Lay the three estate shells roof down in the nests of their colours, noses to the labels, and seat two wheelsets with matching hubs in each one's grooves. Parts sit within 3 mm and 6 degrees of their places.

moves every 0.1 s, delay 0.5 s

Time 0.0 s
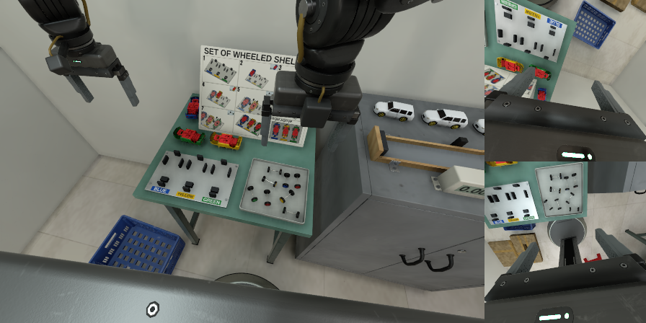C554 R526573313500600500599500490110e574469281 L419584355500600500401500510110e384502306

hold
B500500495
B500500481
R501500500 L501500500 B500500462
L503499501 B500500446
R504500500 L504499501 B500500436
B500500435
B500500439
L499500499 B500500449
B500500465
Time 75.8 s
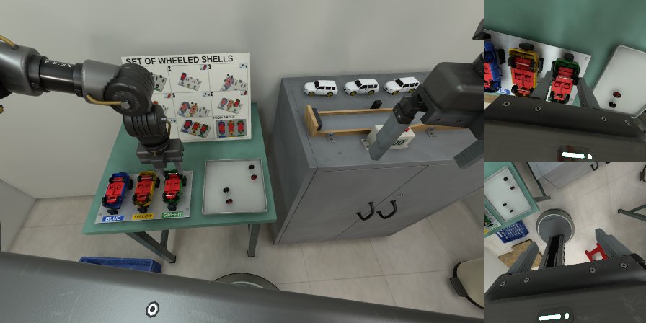C554 R565561297500600500599500490110e621478265 L445638338500600500600500509048e392542327

hold
hold
L500501500500500500510
hold
hold
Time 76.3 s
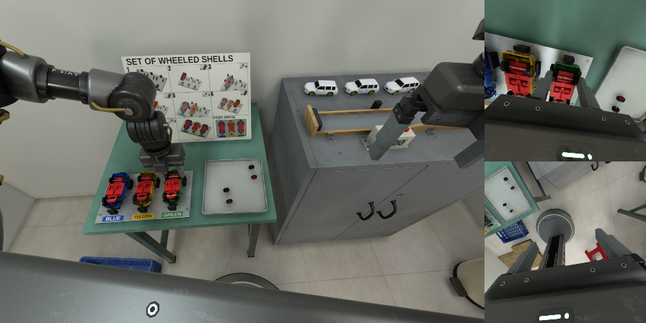C554 R565561297500600500599500490110e621478265 L446642338500600501600499508048e392545327

hold
hold
hold
L500494500
L499487500
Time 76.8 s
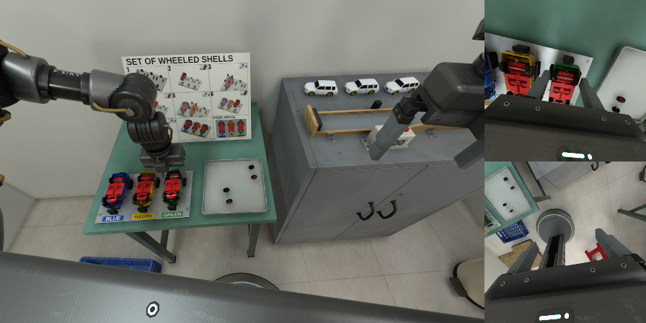C554 R565561297500600500599500490110e621478265 L446642338500600501600500508058e392545327

L499477499
L498470497
L494466494
L489465490e488469488
L483466485e484465483
L480469481e481471480
L480475481e477481479
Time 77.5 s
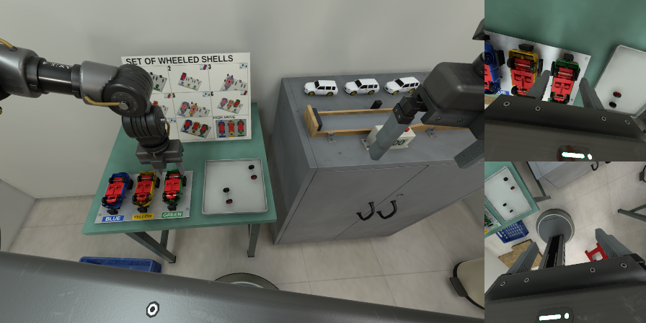C554 R565561297500600500599500490110e621478265 L445634337500600501600500508058e391540325

L482479484499500500500
L487486489
L493492494
L497497497
hold
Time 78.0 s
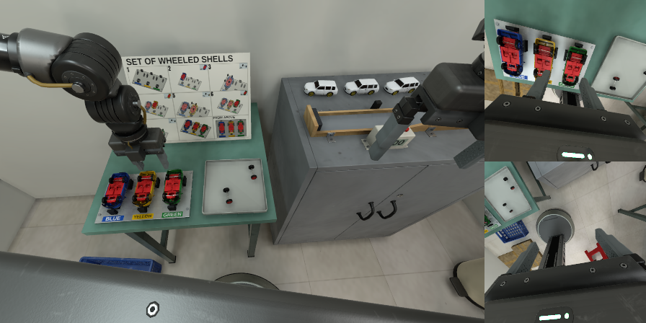C554 R565561297500600500599500490110e621478265 L437618330501600501600499508058e382526316

hold
L500500500
hold
hold
hold
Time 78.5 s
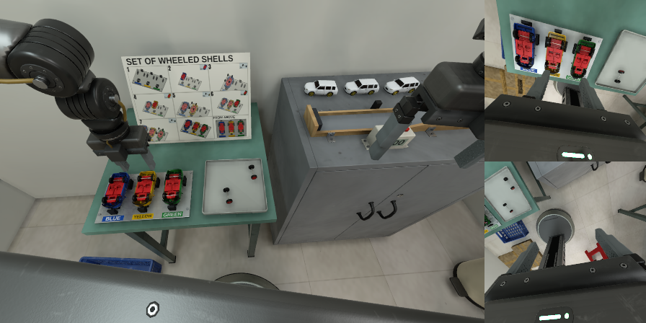C554 R565560297500600500599500490110e621478265 L433613326501600500600499508058e377524312

hold
hold
hold
hold
hold
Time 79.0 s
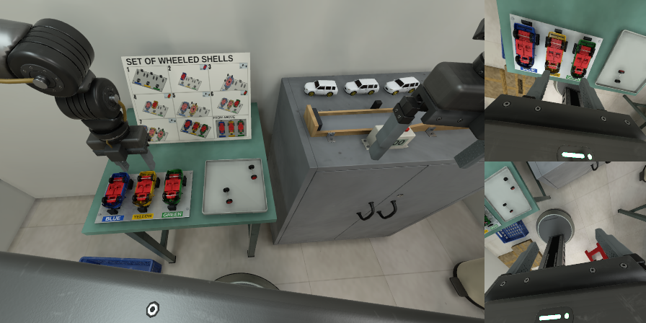C554 R565560297500600500599500490110e621478265 L433613326501600500600499508058e378524312

hold
